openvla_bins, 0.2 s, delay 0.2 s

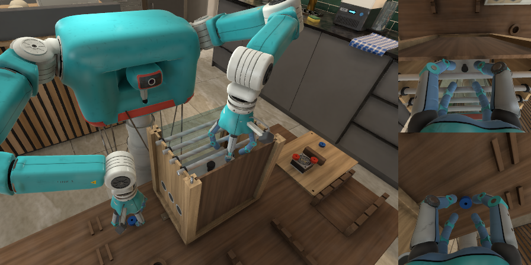R -198 248 660, -7 75 66, -76 -46 45, 42, tips 0 -28 123, 27 0 123, 0 28 123, -27 0 123. L 77 39 562, -9 75 66, -21 63 -75, 49, tips 0 31 123, 30 0 123, 0 -31 123, -30 0 123. Base. Camera 650, 7 -75 -66

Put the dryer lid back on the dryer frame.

128 128 128 128 128 128 85 128 128 128 128 128 128 128 128 128 128 128 128 130 119 120 128 128 128 98 128 128 128 128 128 128 128 128 128 128 128 128 128 128 128
